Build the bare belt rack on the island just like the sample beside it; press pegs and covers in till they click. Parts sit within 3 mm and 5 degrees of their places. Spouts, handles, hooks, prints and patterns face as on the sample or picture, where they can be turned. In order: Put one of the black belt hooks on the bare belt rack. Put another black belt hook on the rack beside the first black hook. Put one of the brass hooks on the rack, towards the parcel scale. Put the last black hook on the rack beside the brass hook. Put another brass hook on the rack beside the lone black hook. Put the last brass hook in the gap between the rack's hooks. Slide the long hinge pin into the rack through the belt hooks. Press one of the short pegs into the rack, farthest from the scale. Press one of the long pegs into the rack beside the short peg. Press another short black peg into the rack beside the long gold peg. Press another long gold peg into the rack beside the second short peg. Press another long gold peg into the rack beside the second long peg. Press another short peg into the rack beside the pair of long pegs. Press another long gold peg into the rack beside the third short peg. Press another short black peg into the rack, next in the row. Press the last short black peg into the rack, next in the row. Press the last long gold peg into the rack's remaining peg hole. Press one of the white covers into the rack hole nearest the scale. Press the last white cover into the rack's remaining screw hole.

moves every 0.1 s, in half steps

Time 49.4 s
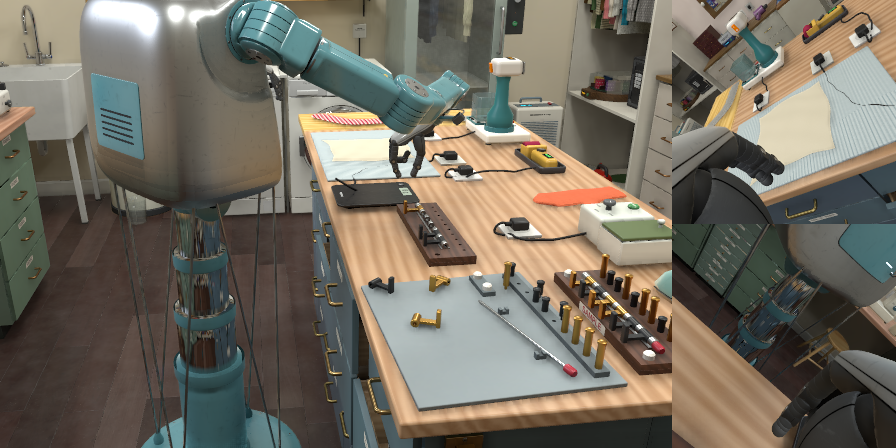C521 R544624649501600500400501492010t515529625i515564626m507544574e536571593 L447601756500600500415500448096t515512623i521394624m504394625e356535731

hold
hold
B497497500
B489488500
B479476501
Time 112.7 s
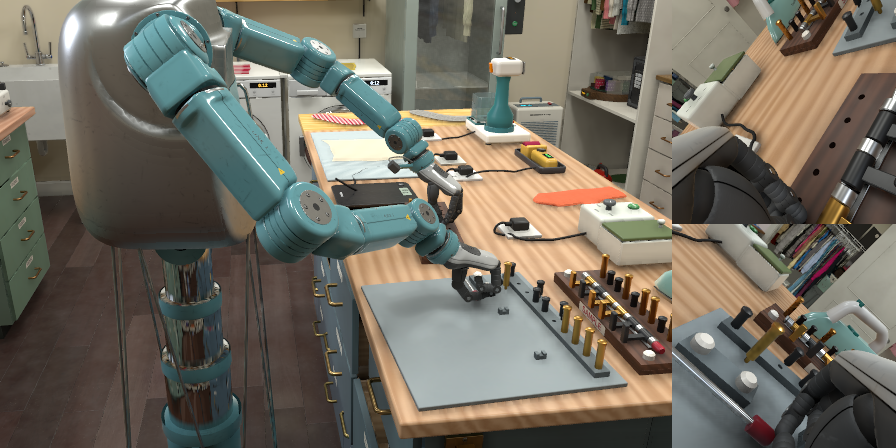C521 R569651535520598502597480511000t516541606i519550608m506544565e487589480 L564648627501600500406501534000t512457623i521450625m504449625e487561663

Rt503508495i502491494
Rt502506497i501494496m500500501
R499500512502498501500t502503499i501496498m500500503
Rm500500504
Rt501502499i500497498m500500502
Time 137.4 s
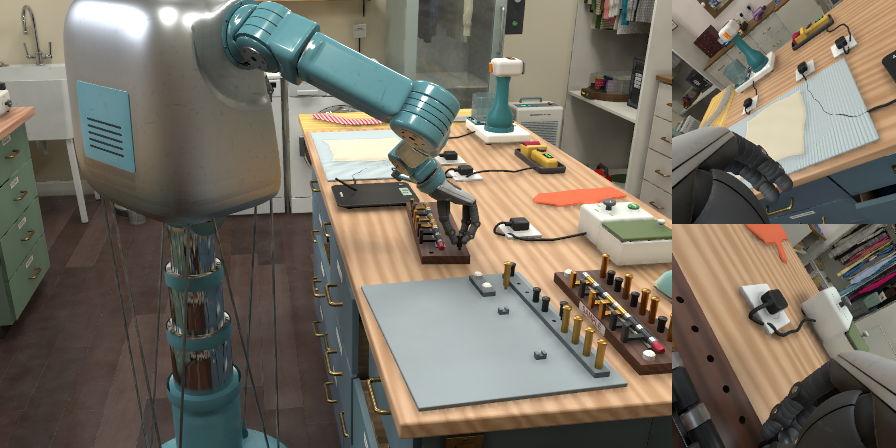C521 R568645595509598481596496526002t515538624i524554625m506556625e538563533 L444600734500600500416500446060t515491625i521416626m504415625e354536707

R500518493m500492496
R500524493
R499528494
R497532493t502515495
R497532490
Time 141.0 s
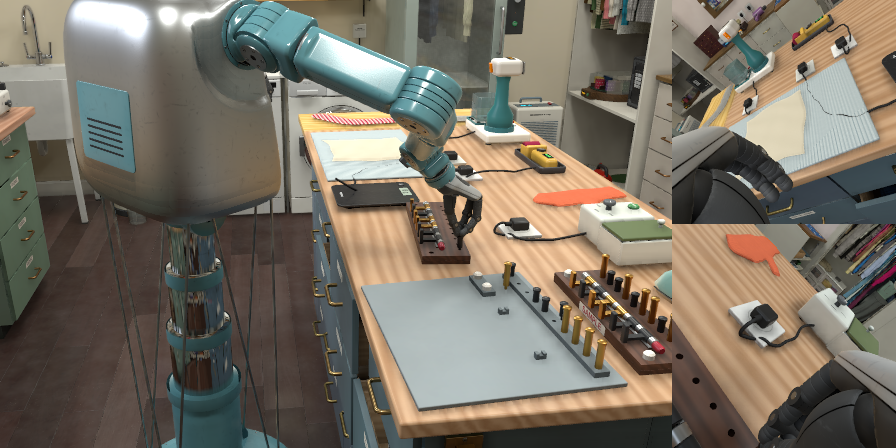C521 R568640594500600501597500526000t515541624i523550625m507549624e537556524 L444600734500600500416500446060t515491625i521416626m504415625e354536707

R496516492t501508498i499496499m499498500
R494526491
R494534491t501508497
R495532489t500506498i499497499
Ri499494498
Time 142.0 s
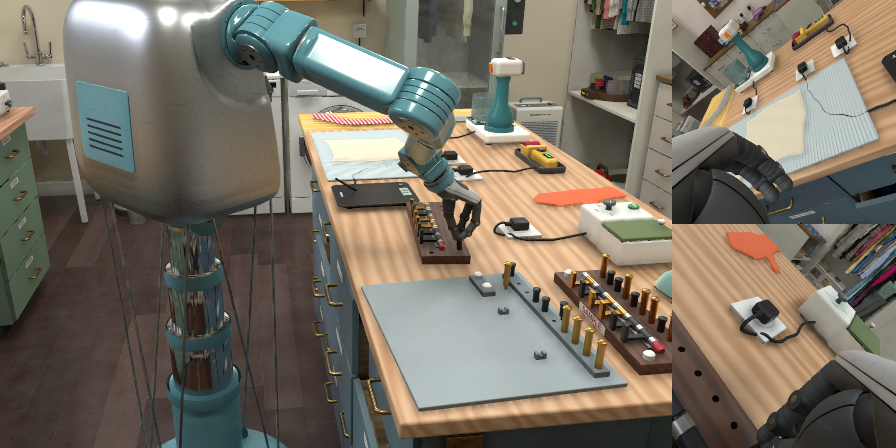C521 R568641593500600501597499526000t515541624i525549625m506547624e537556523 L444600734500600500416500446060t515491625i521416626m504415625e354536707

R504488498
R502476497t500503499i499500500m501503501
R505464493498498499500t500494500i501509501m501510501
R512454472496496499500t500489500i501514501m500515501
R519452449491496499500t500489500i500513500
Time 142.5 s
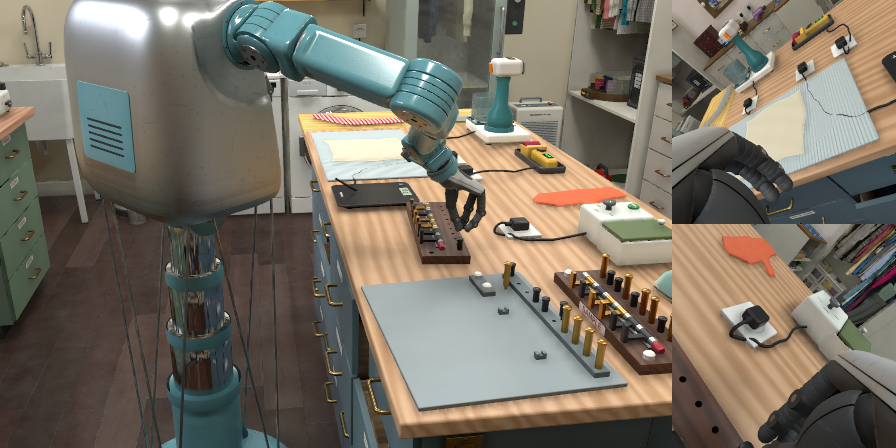C521 R569634590500600499596500527004t515536624i525554627m507557625e537551520 L444600735500600500416500446060t515491625i521416626m504415625e354536707

R527464431490494497500i499510499m500507500
R531478419488492496500
R534492411486492495500
R534500411486492495500
R534504414486492495500
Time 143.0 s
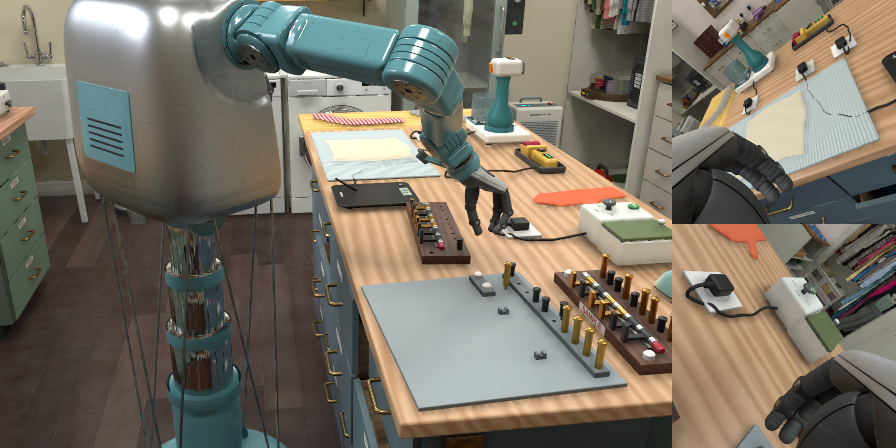C521 R578629568505599488594500533020t515529624i524564626m506564625e532537510 L444600734500600500416500446060t515491625i521416626m504415625e354536707

R529508420488494496500
R523514440492496497500
R514516463494498498500
R507510483
hold
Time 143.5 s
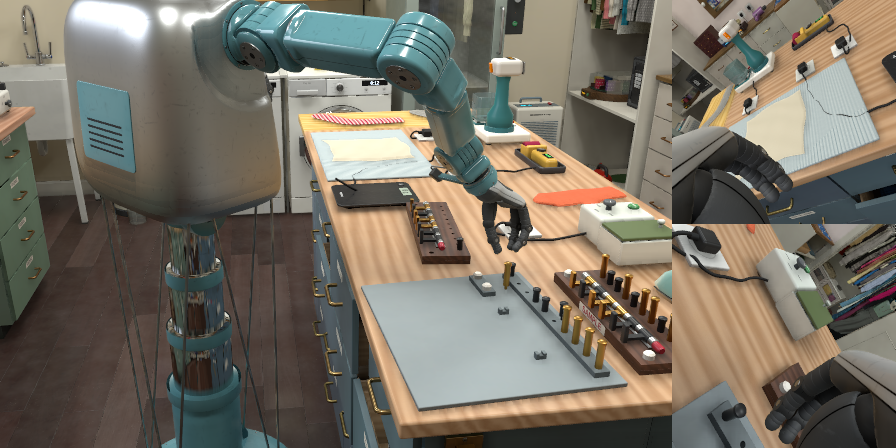C521 R583632555507598481593500537020t515529624i524564626m506564625e531534508 L444600734500600500416500446060t515491625i521416626m504415625e354536707

hold
hold
R501520496
R503538492500498500500
R503546492
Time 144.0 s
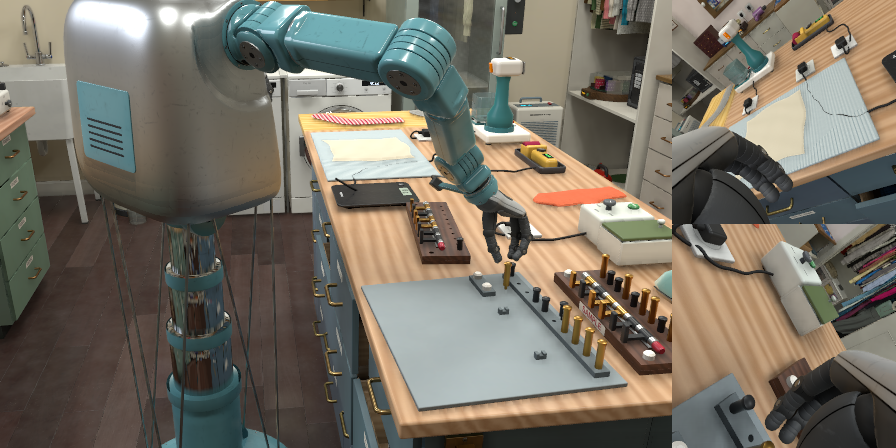C521 R583636554507598481593500537020t515529624i524564626m506564625e531536509 L444600734500600500416500446060t515491625i521416626m504415625e354536707

R505540493t500503500i500495499m500497500
R502526494t500505500i500493499m500495500
R501512496t500505500i500494500m500495500
R500504500t500504500i500496500m500495500
Rt500504500i500495500m500495500
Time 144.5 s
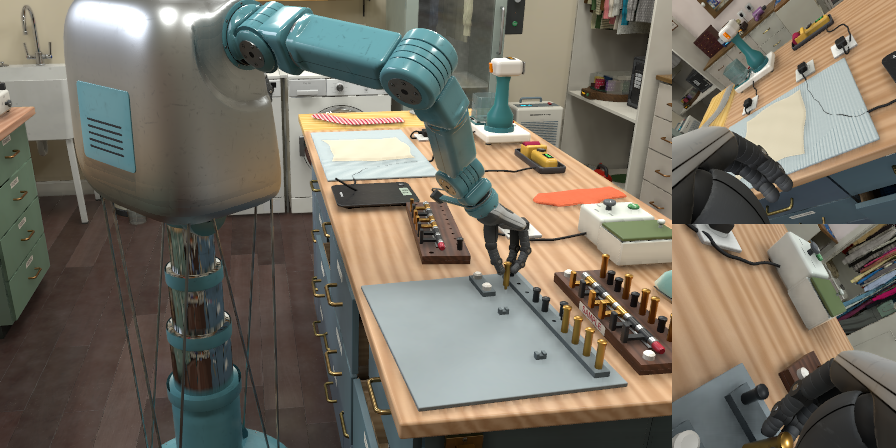C521 R584642552507598481593500537009t515534624i524558626m507559625e532540511 L444600734500600500416500446060t515491625i521416626m504415625e354536707

Rt500504500i500495500m500495500
Rt500499500i500495500m500499500
Rt500503499i500499499m500498499
Rt501508497i499498498m500497498
Rt501512496i499498498m499496497
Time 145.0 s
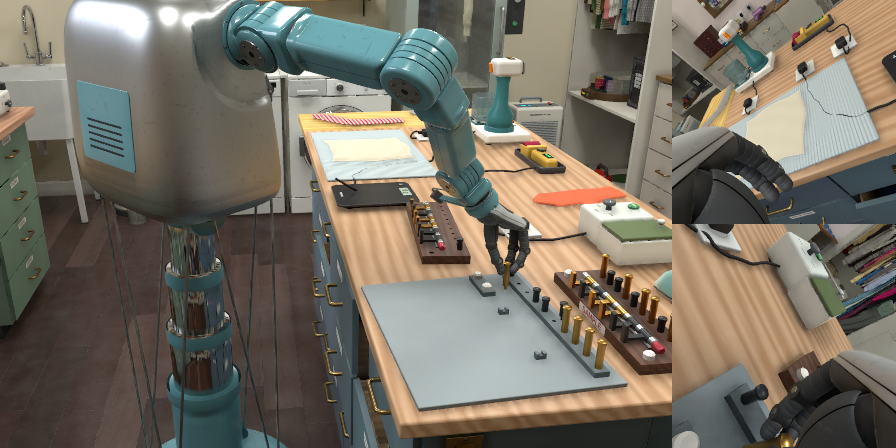C521 R584642552507598481593500537004t515536624i524554625m507556625e532540511 L444600734500600500416500446060t515491625i521416626m504415625e354536707

Rt501509497m499496498
Rt500507498
Rt500507498
hold
R500496500
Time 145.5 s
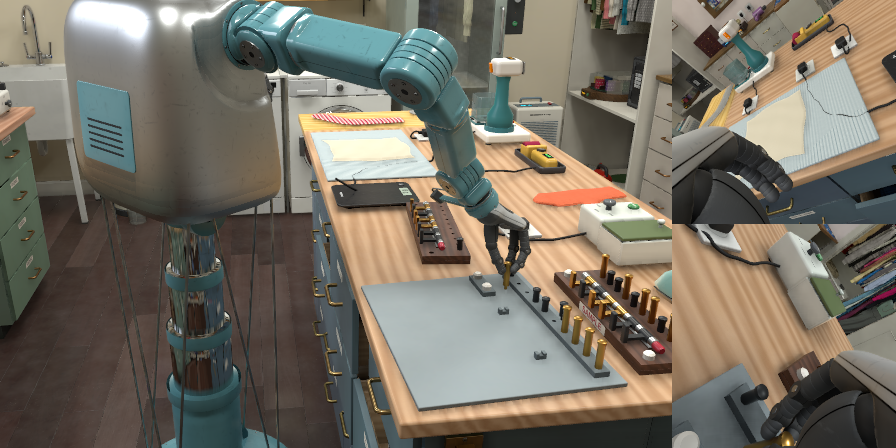C521 R584642552507598481593500537004t515537624i524555625m506556625e532540511 L444600734500600500416500446060t515491625i521416626m504415625e354536707

R500492500
R500486500i499496499
R499480502t500508498
R498470503
R496462509
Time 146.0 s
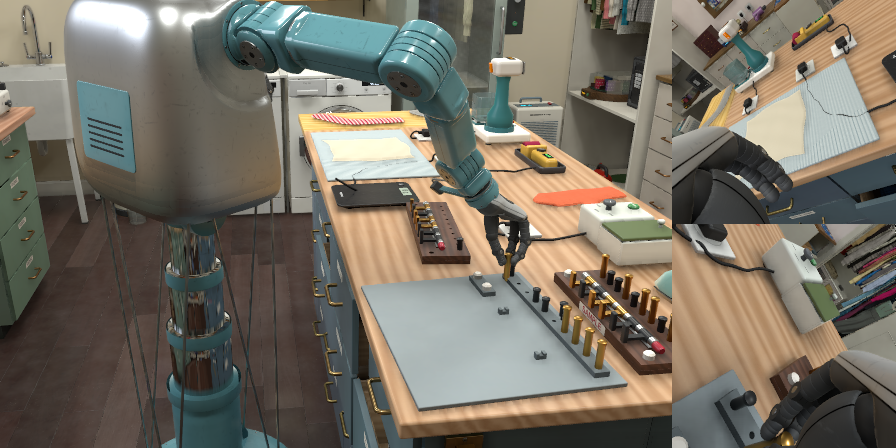C521 R583636553508598481593500537003t515537624i524554625m506556625e531537509 L444600734500600500416500446060t515491625i521416626m504415625e354536707

R490454532501502498500
R481452558501504498500
R476464579500506500500
R471478590500506500500t501509497m500495498
R470488594500506497500t501510497
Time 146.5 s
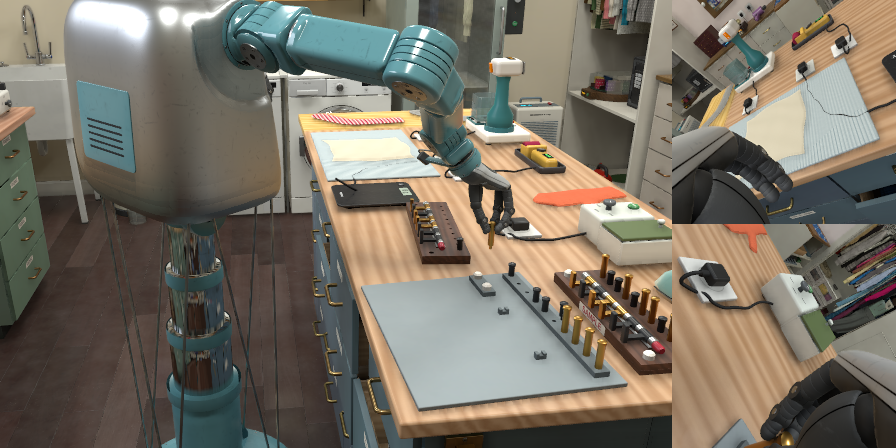C521 R578627571508598481594499533003t515537624i524554625m506556625e533539511 L444600734500600500416500446060t515491625i521416626m504415625e354536707

R469496596500506497500i499495498m500494497e527556551
R469504596501508498500
R471508597501506498500
R471520590501506498500
R475528578501506498500
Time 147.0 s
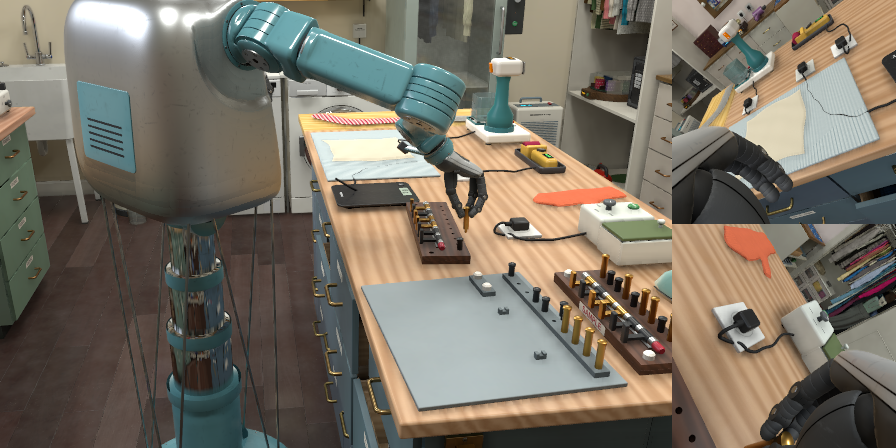C521 R570630596508598481596497527003t515537624i524554625m506556625e539555528 L444600735500600500416500446060t515491625i521416626m504415625e354536707

R483536552
R492536526
R497524508
R499508502501500498500
hold
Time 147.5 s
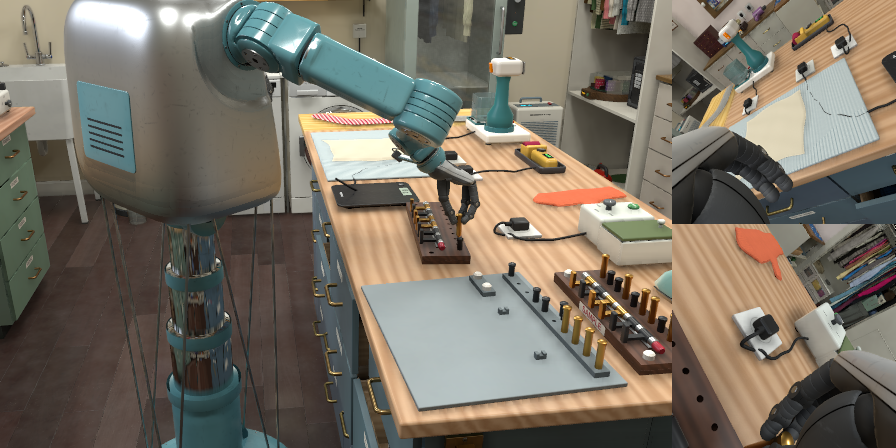C521 R568635601509598481596496526003t515537624i524554625m506556625e539562535 L444600734500600500416500446060t515491625i521416626m504415625e354536707

hold
R499508502
R498516503
R498518503
R499514502
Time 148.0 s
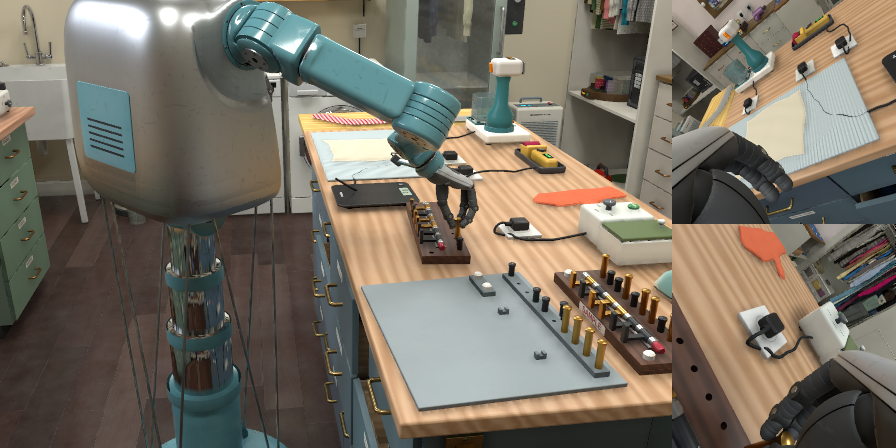C521 R568638602509598481596496526003t515537624i524554625m506556625e539564536 L444600734500600500416500446060t515491625i521416626m504415625e354536707

R500512500
R500512500
R498508499
hold
hold
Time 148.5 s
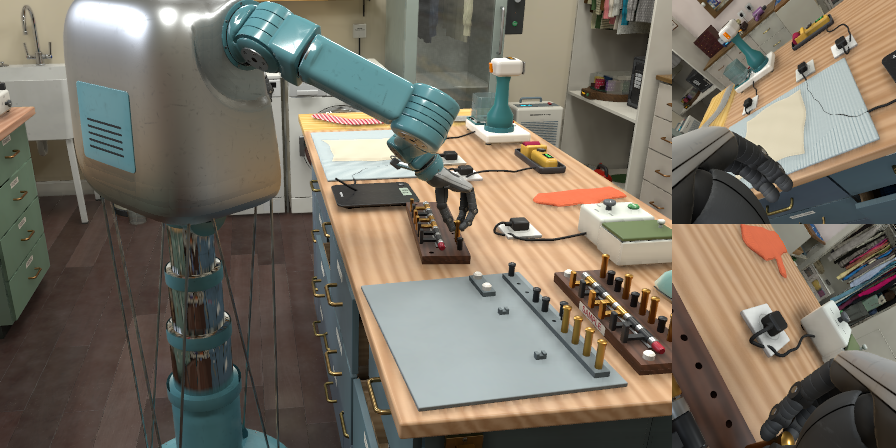C521 R568640602509598481596496526003t515537624i524554625m506556625e539564536 L444600734500600500416500446060t515491625i521416626m504415625e354536707

hold
R502508497t501514495i499495498m500493497
R502512494t501515494i498494498
R502518494
R499522494
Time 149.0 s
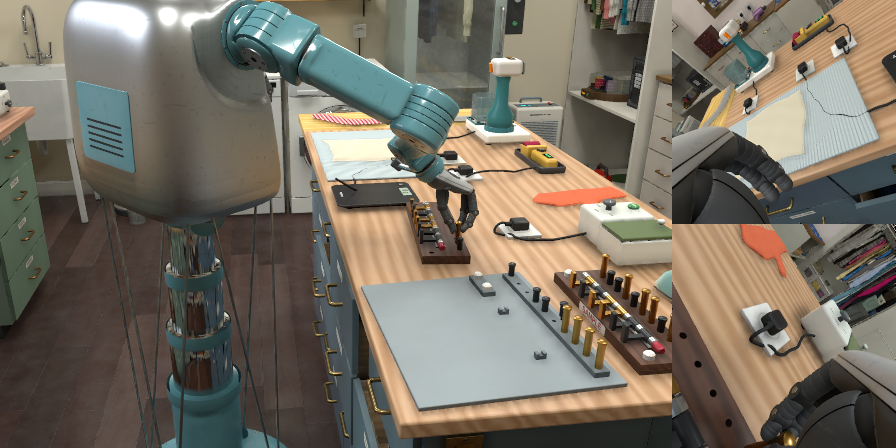C521 R568641602510598482596495526002t515538624i523553625m507556625e539565536 L444600734500600500416500446060t515491625i521416626m504415625e354536707

R498528496
R498530496
R496526495
hold
hold
hold
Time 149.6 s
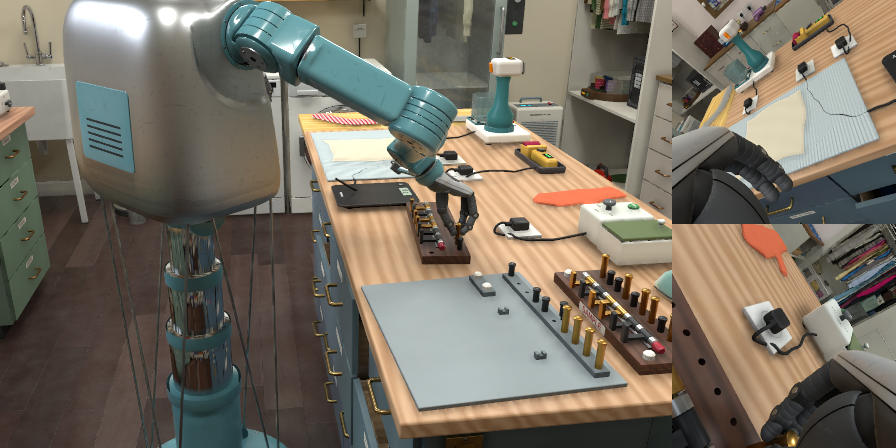C521 R568642602510598482596495526002t514537623i523553625m507556624e538566537 L444600734500600500416500446060t515491625i521416626m504415625e354536707

R500510497t502511497i499495498m499494498
R500498500t501504499i500498499m500498499
R500496500t500499500i500501500m500500499
R500496500t500499500i500501500m500501500
R500494500t500499500i499502500m500502500
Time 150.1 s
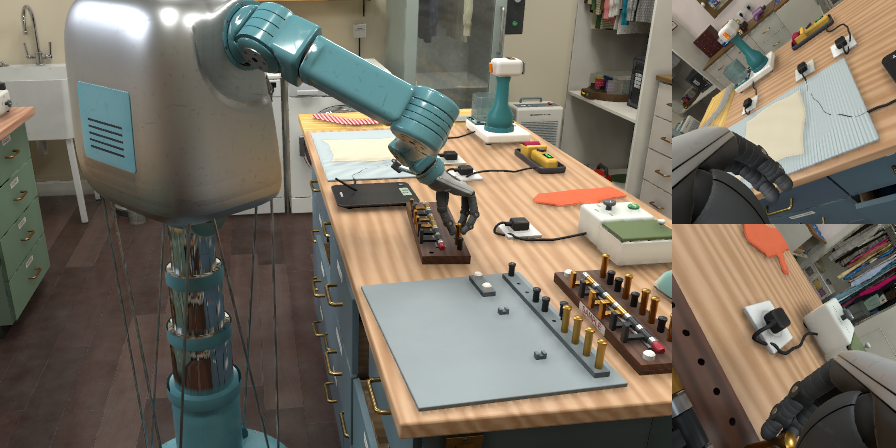C521 R568642602509598481596496526006t515535624i523555625m507557625e539565537 L444600734500600500416500446060t515491625i521416626m504415625e354536707

R500488500t500498500i499502500m500502500
R502476497t500494500i500507500m500506500
R505464489t500494500i500509500m500506500
R514454466t500496500i501507500m500504500
R525452444499498502500
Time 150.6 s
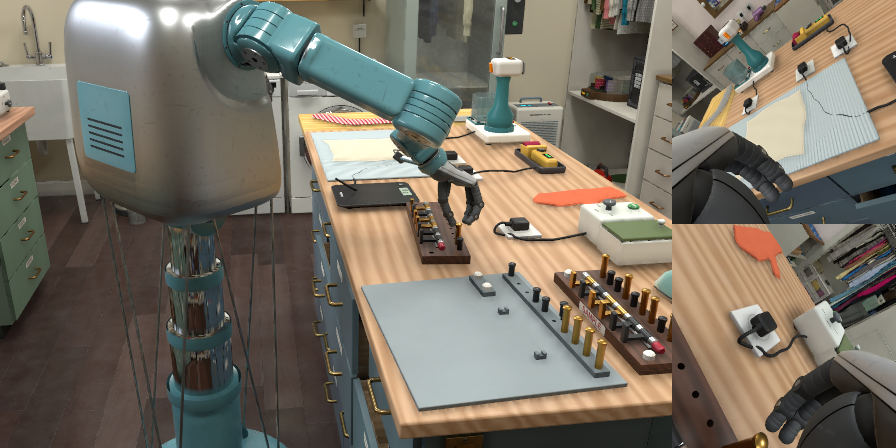C521 R570634598509598481596496526019t514529624i523564625m507564625e539561532 L444600735500600500416500446060t515491625i521416626m504415625e354536707

R532460427499496502500
R534472417499496502500
R539482410500496500500
R540488408500496500500
R540492406499496502500
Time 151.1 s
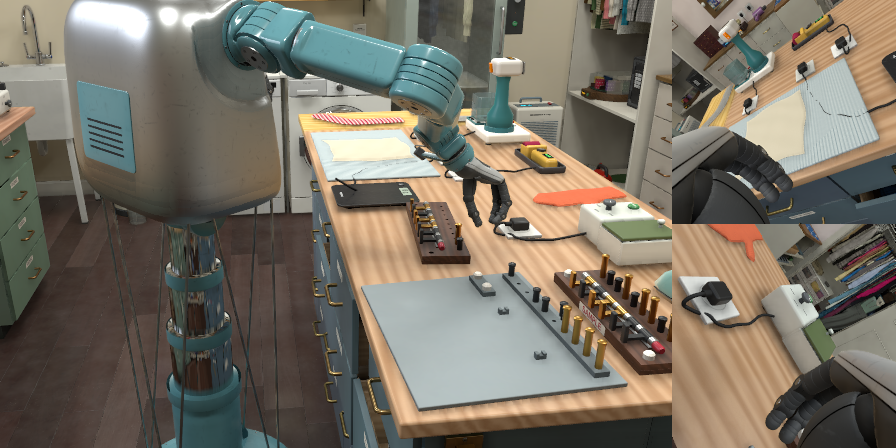C521 R579627576509598481595497530020t515529624i524565625m507564625e535544516 L444600734500600500416500446060t515491625i521416626m504415625e354536707

R541496404499496502500
R541500404500496503500
R541502404
R541504404499496502500
R541506407
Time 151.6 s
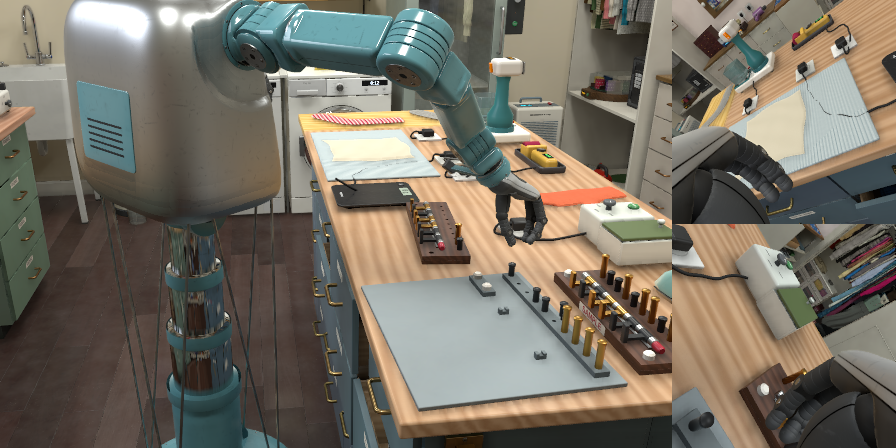C521 R590627550508598481594499533020t515529624i524565625m507564625e530532507 L444600734500600500416500446060t515491625i521416626m504415625e354536707

R540510408500496500500
R539514410500496500500
R536522415499496502500
R530532426
R522538452500498500500
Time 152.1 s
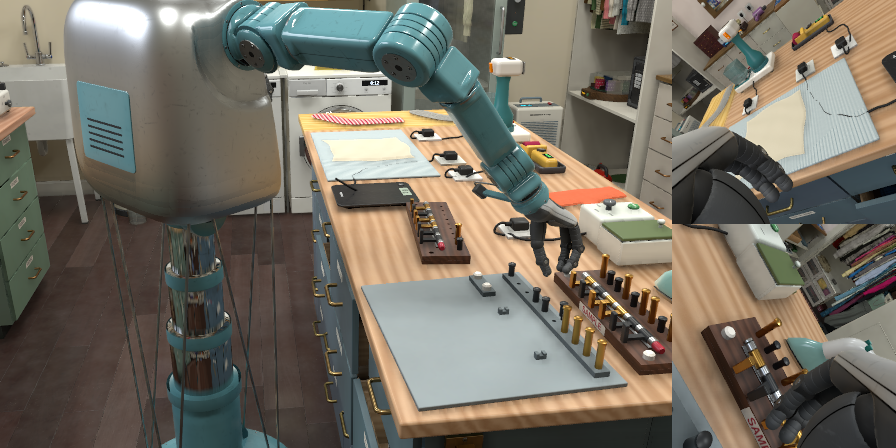C521 R600632527508598481593500536020t515529624i524565625m507564625e529532507 L444600734500600500416500446060t515491625i521416626m504415625e354536707

R513536475
R506522492
hold
hold
hold
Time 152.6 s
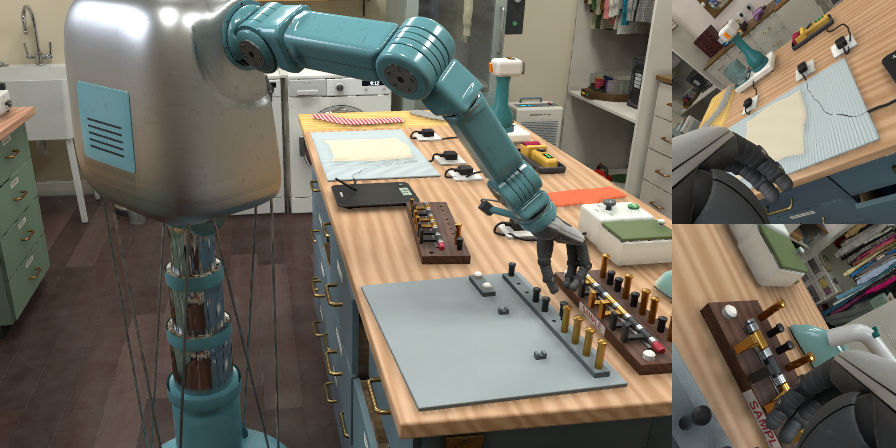C521 R601637524508598481593500537020t515529624i524565625m507564625e530536508 L444600734500600500416500446060t515491625i521416626m504415625e354536707

R501518496
R503534492
R503542492
R503540492t501502500i500498500m500498500
R502526494t501504500i500496500m500496500
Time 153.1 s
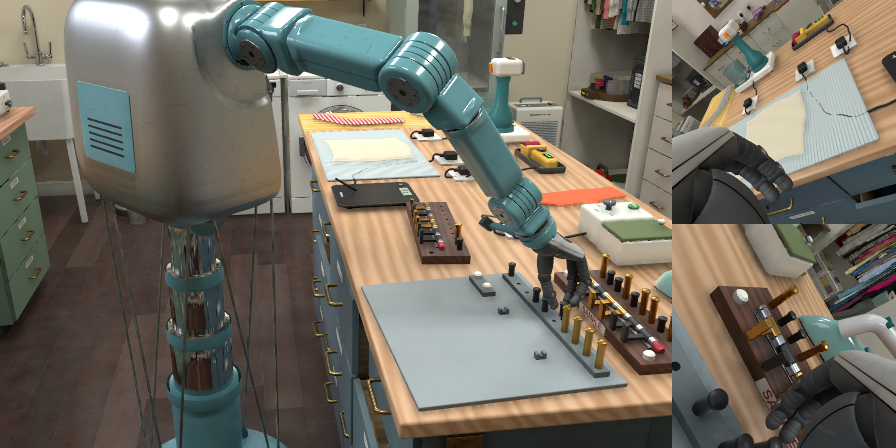C521 R602645522508598481593500537020t515529624i524564625m507564625e532542511 L444600734500600500416500446060t515491625i521416626m504415625e354536707

R501510498i500496500m500496500
R500504500t500503500i500496500m500496500
Rt500503500i500496500m500496500
Ri500496500m500496500
Rt500503500i500495500m500495500
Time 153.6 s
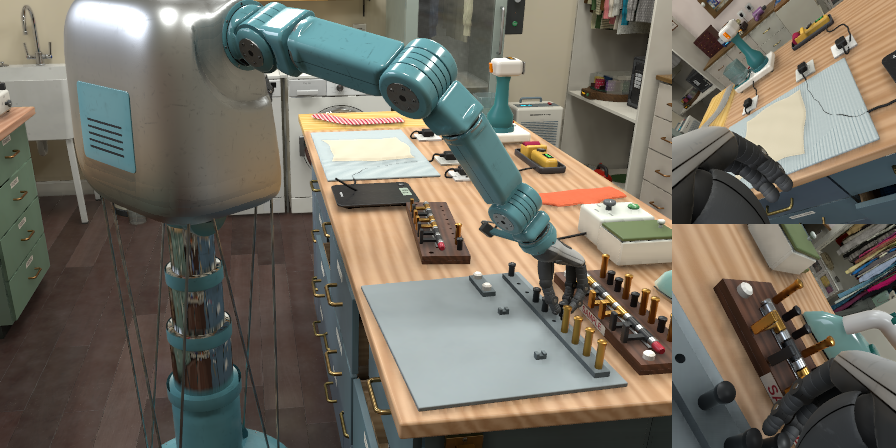C521 R602647522508598481593500537008t515535624i524558625m507557625e532544511 L444600734500600500416500446060t515491625i521416626m504415625e354536707

Rt500503500i500495500m500495500
Rt500498500i500495500m500501500
Rt500502499i500499499m500499499
Rt500507498i499499499m499497498
Rt501510498i499499499m499495499
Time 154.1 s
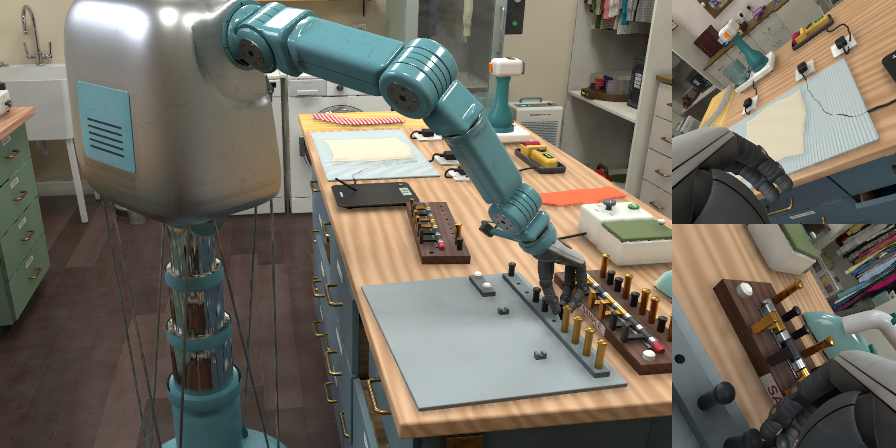C521 R602647522508598481593500537005t515535624i524555625m506556625e532544511 L444600734500600500416500446060t515491625i521416626m504415625e354536707

Rt501508498i499498499m500496499
R500498500i499496499m500496498
R500496500
R500492500t500506498
R500486500
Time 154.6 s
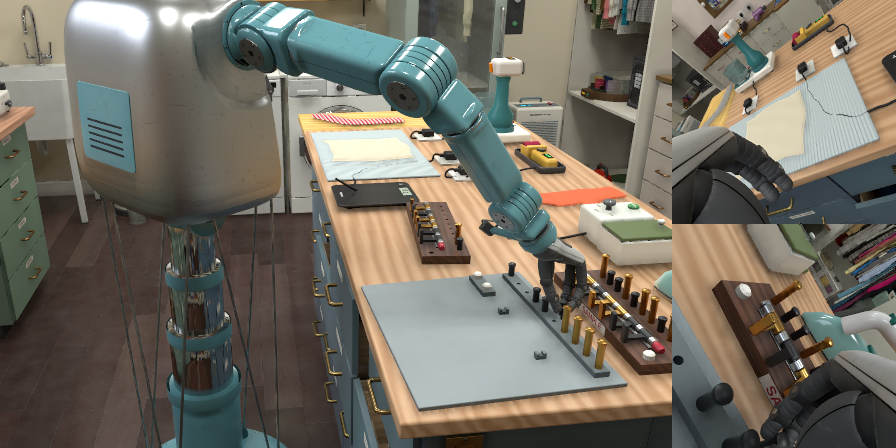C521 R602646522508598481593500537004t516536624i524555625m506555625e532543511 L444600734500600500416500446060t515491625i521416626m504415625e354536707

R500480500
R498470503
R496458509
R488448531
R479444554500502500500e487462481
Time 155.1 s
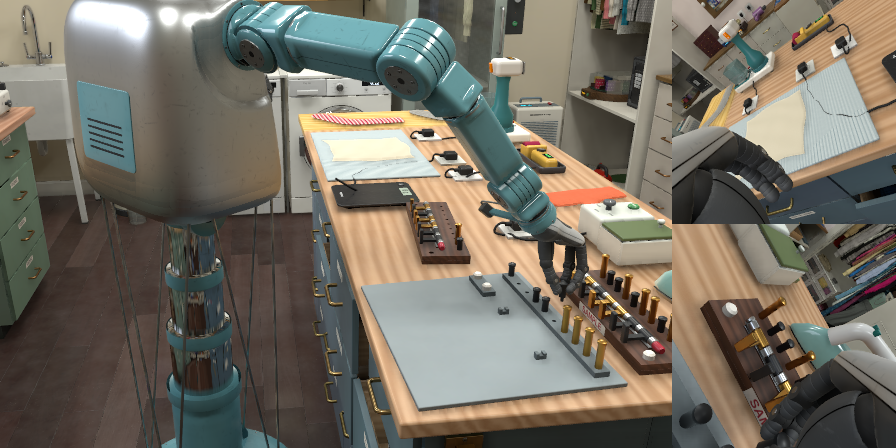C521 R602638524508598481593500537004t515536624i524554625m506555625e530535508 L444600734500600500416500446060t515491625i521416626m504415625e354536707

R472454574500504500500
R464466585500504500500t500508498
R463476591t500509497i499496498m500495498
R463484594501502498500t501510497
R462490598501504498500
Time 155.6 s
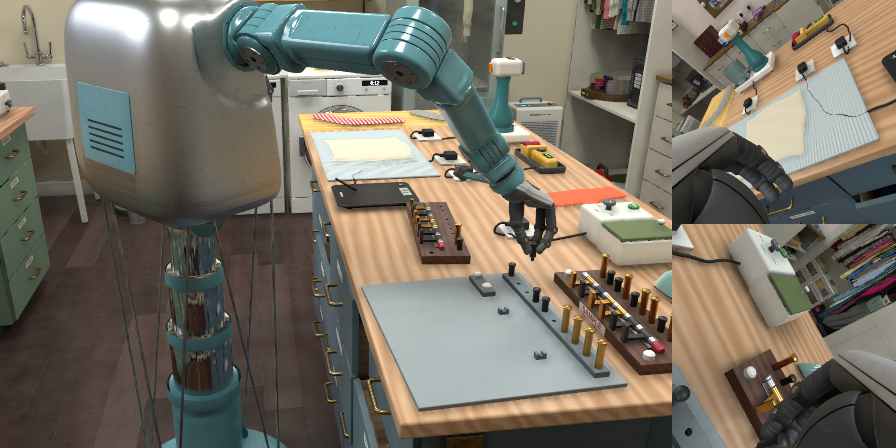C521 R592627547508598481594499534004t515536624i524554625m507555625e529532507 L444600734500600500416500446060t515491625i521416626m504415625e354536707

R461494600501504498500
R461498600500504500500m499494497
R461500600500504500500
R461500600500504500500t500508498m499495498
R461500600501504498500t500507498i499497499e526550553
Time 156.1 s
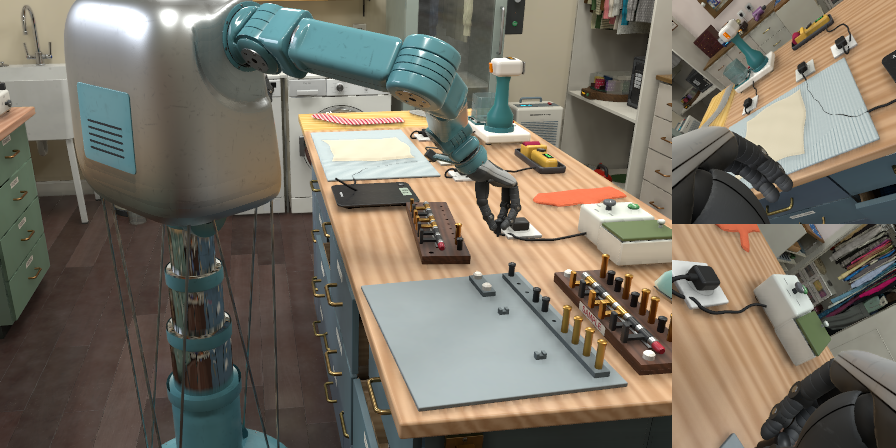C521 R582626574508598481595498530003t515536624i523554625m506555625e535543515 L444600734500600500416500446060t515491625i521416626m504415625e354536707

R461502600m500496498e526548560
R461502600501502498500t501508498m500495498e525550569
R462508598500504500500t500507498m500496498e520554575
R463516594500504500500e515554579
R469536579t500506498i500497499
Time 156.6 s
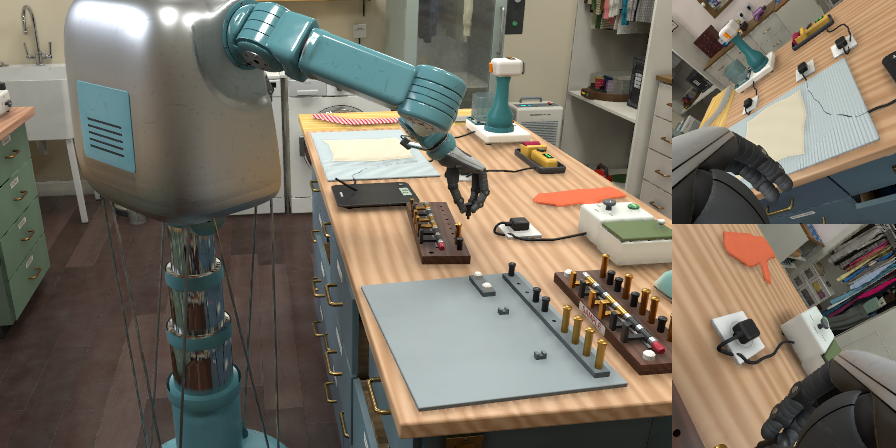C521 R571628601508598481596497527004t515536624i523555625m506555625e541557534 L444600735500600500416500446060t515491625i521416626m504415625e354536707

R476554559501502498500
R487556532
R496546509
R501526498500500500500
R498510499
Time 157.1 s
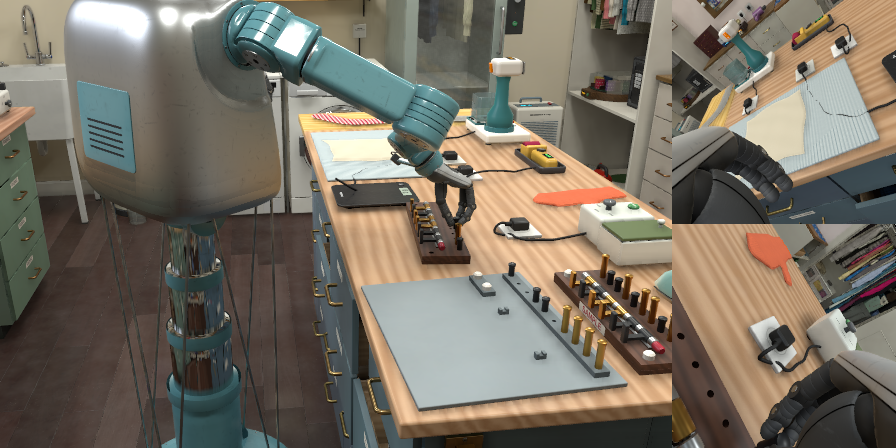C521 R568640609509598481596497526004t515536624i524554625m506555625e540566543 L444600734500600500416500446060t515491625i521416626m504415625e354536707

hold
hold
R501500498
hold
R501500498
R501500498
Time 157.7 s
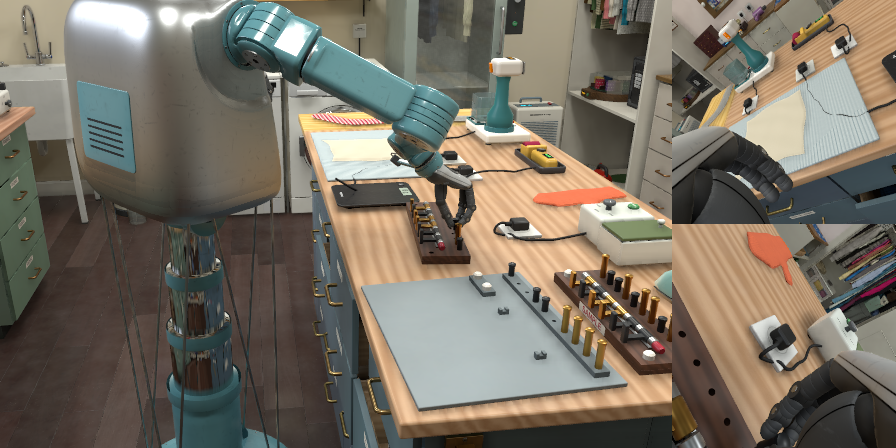C521 R568640609509598481596497526004t515536624i524554625m506555625e540566543 L444600734500600500416500446060t515491625i521416626m504415625e354536707

hold
hold
R502508501
R500516503
R499518502
R499516502
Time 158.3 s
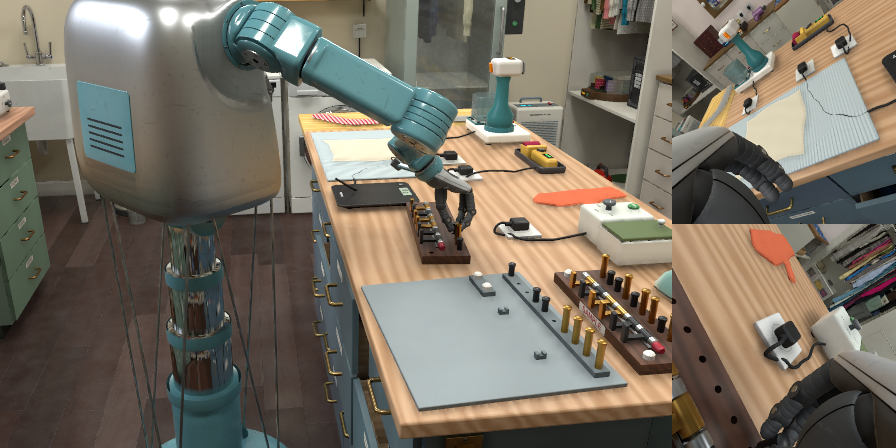C521 R568643609509598481596497526004t515536624i524554625m506555625e539567544 L444600734500600500416500446060t515491625i521416626m504415625e354536707

R500514500
R498512499
Rt500508498i499497499
Rt501509497m500495498
Rt501510497i499496499
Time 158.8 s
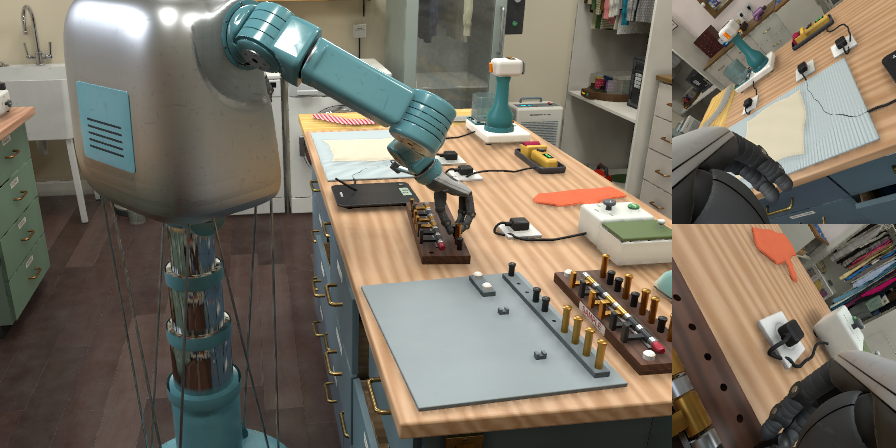C521 R568644609509598481596496526003t515536624i524554625m506555625e539568544 L444600734500600500416500446060t515491625i521416626m504415625e354536707

hold
Rt501512496i499495498m500494497
R500508497t501514495i499494497m499492496
R501514496t501515495
R499518494
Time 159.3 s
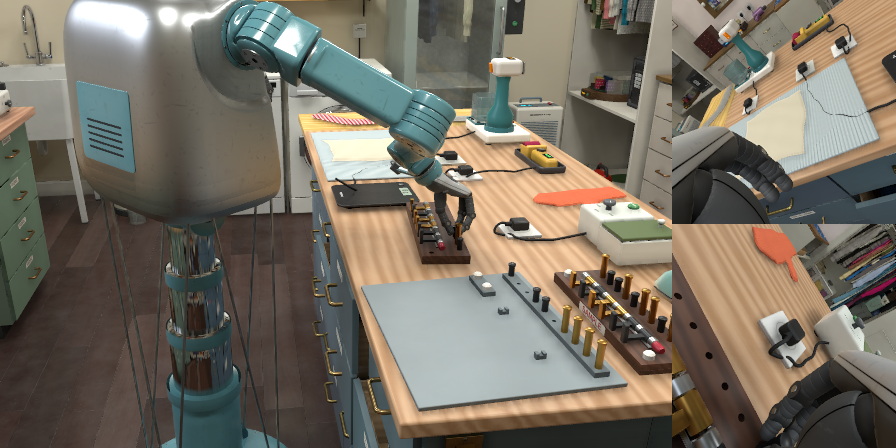C521 R568645609509598481596496526002t515537624i524553624m506554625e539568544 L444600734500600500416500446060t515491625i521416626m504415625e354536707

R499522494
R499528494
R499532494
hold
hold
hold
